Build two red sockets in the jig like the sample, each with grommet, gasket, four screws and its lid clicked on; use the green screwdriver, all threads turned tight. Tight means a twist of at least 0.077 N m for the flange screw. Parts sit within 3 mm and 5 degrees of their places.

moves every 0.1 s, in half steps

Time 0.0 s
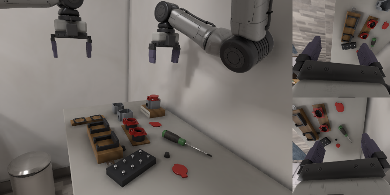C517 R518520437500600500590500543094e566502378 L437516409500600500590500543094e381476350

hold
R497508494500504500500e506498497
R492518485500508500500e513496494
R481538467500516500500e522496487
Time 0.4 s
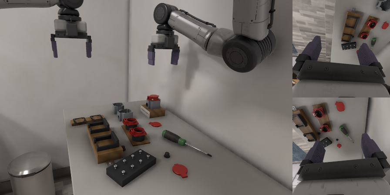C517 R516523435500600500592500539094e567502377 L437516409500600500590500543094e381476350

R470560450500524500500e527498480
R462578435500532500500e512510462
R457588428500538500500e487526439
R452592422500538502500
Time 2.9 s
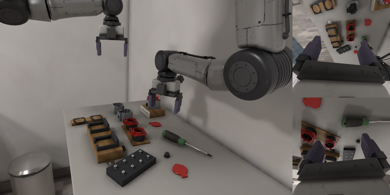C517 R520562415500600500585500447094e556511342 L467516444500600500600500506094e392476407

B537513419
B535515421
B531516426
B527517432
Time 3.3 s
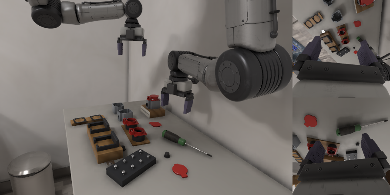C517 R531562417500600500571500430094e549511338 L486516457500600500599500483094e405476438

B523516439
B519514448
B515512458
B511509469
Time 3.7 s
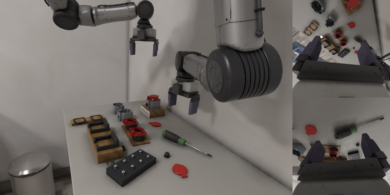C517 R537562416500600500560500420094e543511334 L498516462500600500595500469094e415476457

B506506481
hold
hold
hold
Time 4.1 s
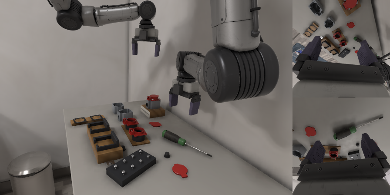C517 R537562415500600500558500419094e541511334 L499516462500600500594500467094e418476460

hold
hold
hold
hold
L496514499500504500500
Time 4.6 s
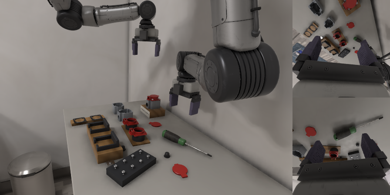C517 R537562415500600500558500419094e541511334 L499516463500600500594500467094e418476460

L489532496500510500476
L478560491500520500500
L472582488500528500500
L464602487500534500500
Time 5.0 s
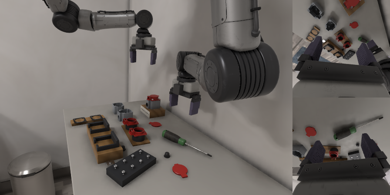C517 R537562415500600500558500419094e541511334 L495527461500600500589500455085e414479458

L461612486500536500500
L459616486500538500500
L459616484500538500500e477522479
L459616484500540500500e483520480
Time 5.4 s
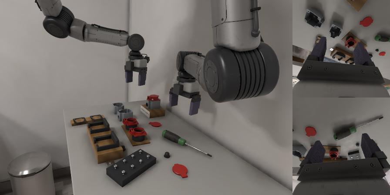C517 R537562415500600500558500419094e541512334 L487551458500600500574500432070e408485453

L459614486500538500500e490522477
L464604487500534500500e496524474
L470590488500528498500e503522477
L481566493500520498500
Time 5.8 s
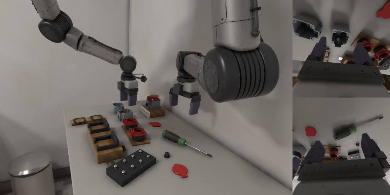C517 R537562415500600500558500419094e541511334 L480573455500600500555500416070e407490448

L489542496502512500500
L498518498
hold
R498500500
hold
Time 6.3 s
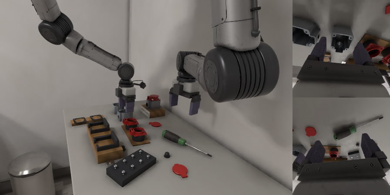C517 R537562415500600500558500419094e541511334 L478579455500600500550500413070e408491446

L498502500
L500508500
L500516500
L500530500
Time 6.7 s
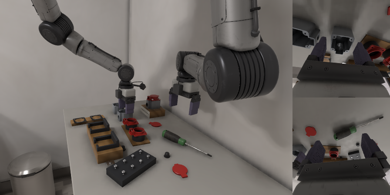C517 R537562415500600500558500419094e541511334 L478581455500600500550500413070e409492446

L500540500
L500538498
L502526500
L500512500
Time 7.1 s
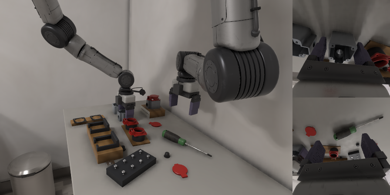C517 R537562415500600500558500419094e541511334 L478588455500600500550500413070e412494443

L500504500
hold
L500500500498500500460
L500500500498500500460
L500500502500500500460
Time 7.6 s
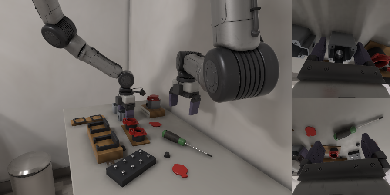C517 R537562415500600500558500419094e541511334 L478588455500600499550500413070e413494442

hold
hold
L500500500500500500460
L500500500500500500460
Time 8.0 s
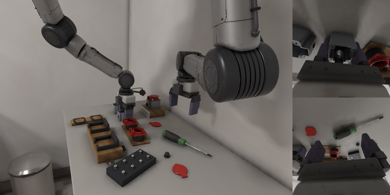C517 R537562415500600500558500419094e541511334 L478588455500600500550500413053e413494443

L500500500500500500490
L500500500500500500490
L500500500500500500490
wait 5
L500494498
L499484496
L498470488
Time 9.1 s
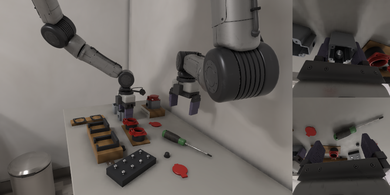C517 R537562415500600500558500419094e541511334 L478587454500600500550500413052e412494443

R500500500 L496458472
L492450449500502500500e461490510
L489446427500504500500e460492506
L486448407
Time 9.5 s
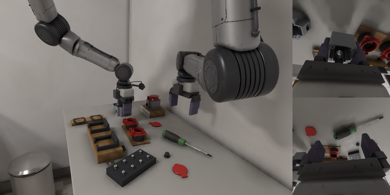C517 R537562415500600500558500419094e541511334 L477577445500600500549500413052e404492445

L484456395498504500500
L483470387498504500500
L483482385500504500500
L484490381500504500500e492526463
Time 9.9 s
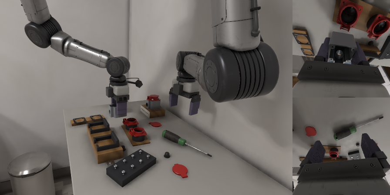C517 R537562415500600500558500419094e541511334 L474570425500600500547500412052e398496439

L484494379e498528460
L484498381500504500500e501530455
L483500385
L485504401498504500500
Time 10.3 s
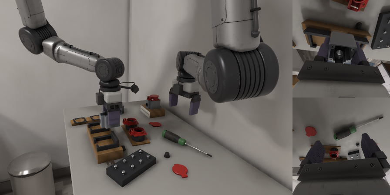C517 R537562415500600500558500419094e541512334 L470569397500600501545500410052e398502430

L488506419
L494508448500502500500
L496508470
L498506488
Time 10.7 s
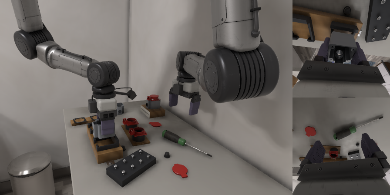C517 R537562415500600500558500419094e541512334 L468570385500600500543500410052e398505423

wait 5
L500500502
hold
hold
hold
L502502500
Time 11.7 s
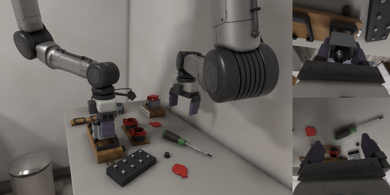C517 R537562415500600500558500419094e541512334 L468571384500600500543500410052e398506422

L502506502
L502508500
L500510500
L500512500
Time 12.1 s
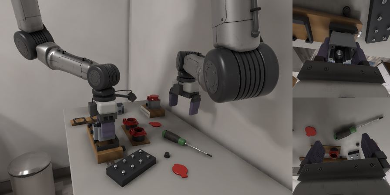C517 R537562415500600500558500419094e541512334 L468572384500600500543500410052e399506422

L500512500
L500510500
L500510500e507498503
L500512500
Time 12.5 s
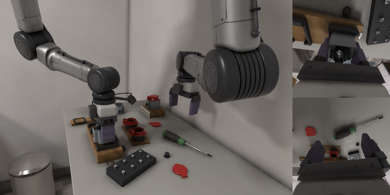C517 R537562415500600500558500419094e541512334 L468575384500600500543500410052e399506422

L500512500
L500512500
L500510500
L500510500
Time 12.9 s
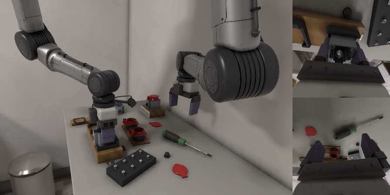C517 R537562415500600500558500419094e541511334 L468577384500600500543500410052e400506421

L500510500
L500510500
L500512500
hold
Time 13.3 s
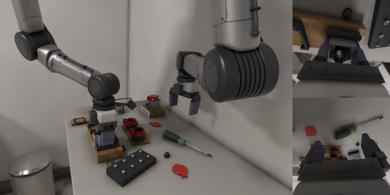C517 R537562415500600500558500419094e541511334 L468580384500600500543500410052e400506421

L500500500
hold
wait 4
L500500500500500500517
hold
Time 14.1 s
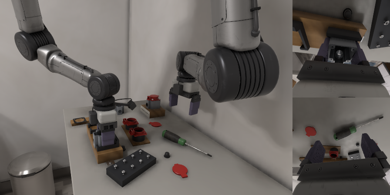C517 R537562415500600500558500419094e541511334 L468580384500600500543500410053e400506421

hold
hold
hold
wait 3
L500492500
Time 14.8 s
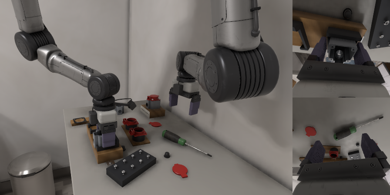C517 R537562415500600500558500419094e541511334 L468580384500600500543500410069e400506421

L500484500
L500472500
L500462502
L500456512500494500500
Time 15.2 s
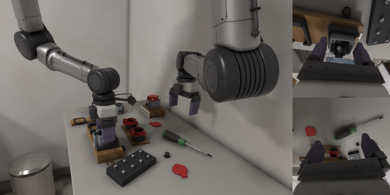C517 R537562415500600500558500419094e541511334 L469574384500600500543500410069e399506422

L499460531500486500500
R498500500 L499474559500474500500
L499488585500460500500e476482526
L498502608500450500500e474480528
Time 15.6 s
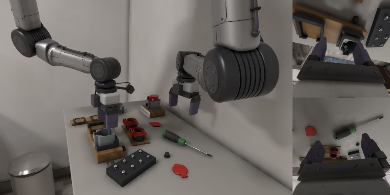C517 R537562415500600500558500419094e541511334 L468568395500600500559500419069e395503426

L496510622500444500500e473482524
L495512626500440500500e477484520
L495514626500440500500e485486519
L497516626500440500500e494488517
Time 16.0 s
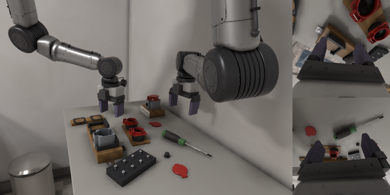C517 R537562415500600500558500419094e541511334 L467570421500600500587500451069e390499431

L499516626500440500500e502490516
L497514626502442500500e511492517
L497514626502442500500e517494518
L497514626500440500500e525496518
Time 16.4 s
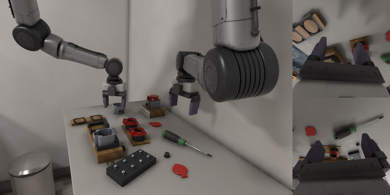C517 R537562415500600500558500419094e541511334 L466574448500600500600500492069e392498434

L497516624500442500500e535496519
L497516612502448500500e539496518
L498516595502456500500e541496518
L500514565500468500500
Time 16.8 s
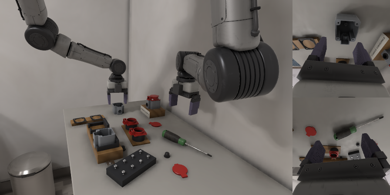C517 R537562415500600500558500419094e541511334 L466577472500600500595500530069e399497438

L500510538500482500500
L498506514502492500500
L499504504
hold
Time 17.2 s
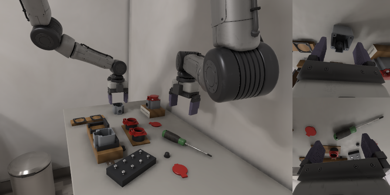C517 R537562415500600500558500419094e541511334 L465579477501600500592500538069e402497439

hold
L500506500
L500516500500502502500
L500532500
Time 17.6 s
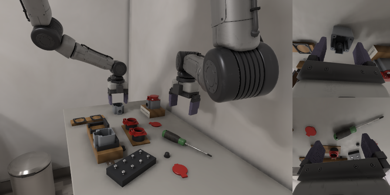C517 R537562415500600500558500419094e541511334 L465580477500600500593500538069e403497439

L502540500
L502538498
L500526500
L500512500
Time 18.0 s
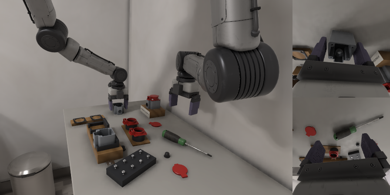C517 R537562415500600500558500419094e541511334 L466588477500600500593500538069e409498437

L500504500
hold
L500500500498500500460
L500500500500500500460
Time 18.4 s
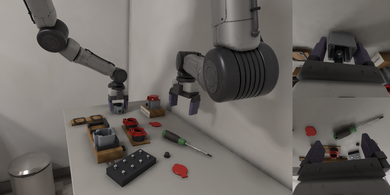C517 R537562415500600500558500419094e541511334 L466588477500600500593500538069e409498437

L500500500500500500460
hold
L500500500500500500460
L500498502500500500460
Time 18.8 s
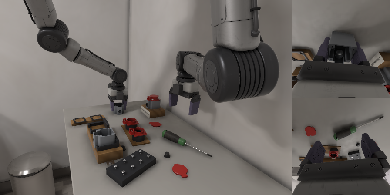C517 R537562415500600500558500419094e541511334 L466588477500600500593500538053e409498437

L500498500500500500490
L500500500500500500490
L500500500500500500490
hold
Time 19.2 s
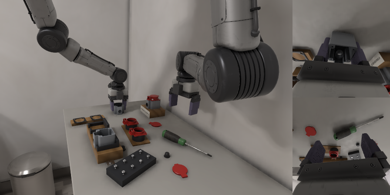C517 R537562415500600500558500419094e541511334 L466588477500600500593500538052e409498437

hold
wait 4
L500494500
L499486496500502500500
L497474480500512500500
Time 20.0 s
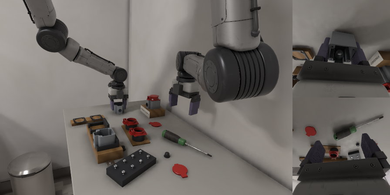C517 R537562415500600500558500419094e541511334 L466587476500600500593500537052e408498437

L492466461500526500500
L488462431500546500500e433492498
L484460407500562500500e429490499
L482460392498572500500
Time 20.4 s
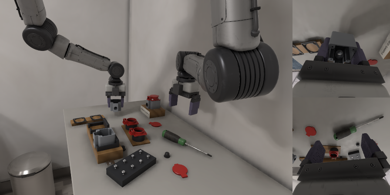C517 R537562415500600500558500419094e541511334 L464579464500600501600500508052e395497437

L480460382498578500500
L481464377498580500500
L482468379500582500500e462488500
L482476379500582500500e474490500
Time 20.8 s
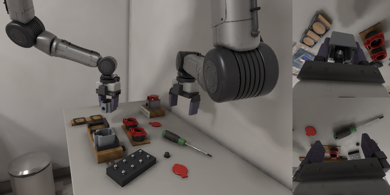C517 R537562415500600500558500419094e541512334 L460571438500600501588500452052e384495435

L480484382500580502500e486496498
L484494391498572502500
L486504409498560500500
L491508441500540500500
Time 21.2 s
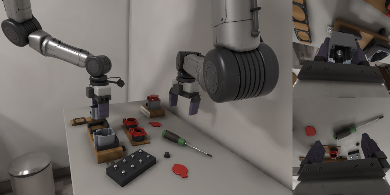C517 R537562415500600500558500419094e541512334 L457569418500600501556501417052e382495434

L495508466500524500500
L500504486
hold
hold
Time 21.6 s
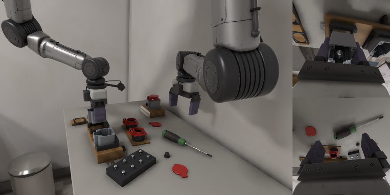C517 R537562415500600500558500419094e541512334 L456570411500600501543501410052e382496433

L498500500500500500500
hold
L500504500
L500508500
L500512500
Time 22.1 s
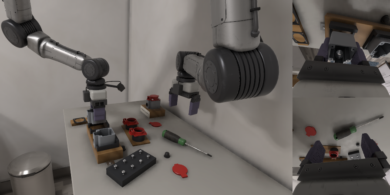C517 R537562415500600500558500419094e541512334 L456571411500600501543501410052e382496433

L498512500
L500512500
L500512500
L500512500
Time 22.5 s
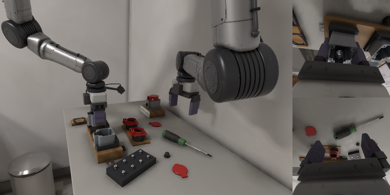C517 R537562415500600500558500419094e541512334 L455574411500600501543501410052e383496432

L500498500
hold
hold
hold
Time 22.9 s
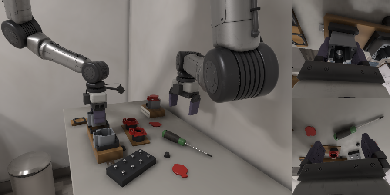C517 R537562415500600500558500419094e541512334 L455573411500600501543500410052e383496432

hold
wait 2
L500504500
L500508500
L500510500
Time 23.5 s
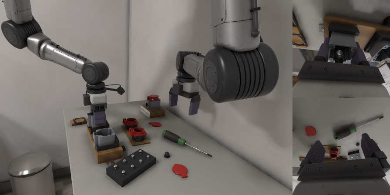C517 R537562415500600500558500419094e541512334 L455575411500600501543501410052e383497432

L500510500
L500510500
L500512500
L500512500
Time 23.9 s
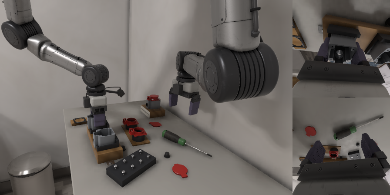C517 R537562415500600500558500419094e541512334 L455577411500600500543500410052e383497431

L500510500
L502510500
L502510500
L500510500
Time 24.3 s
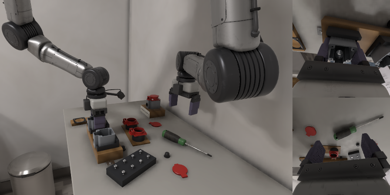C517 R537562415500600500558500419094e541512334 L455579411500600501543501410052e384498431

L500510500
hold
L500500500
hold
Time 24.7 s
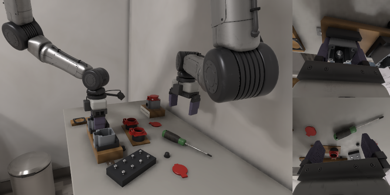C517 R537562415500600500558500419094e541512334 L455580411500600500543500410052e384498430

hold
hold
hold
hold
L500500500500500500517
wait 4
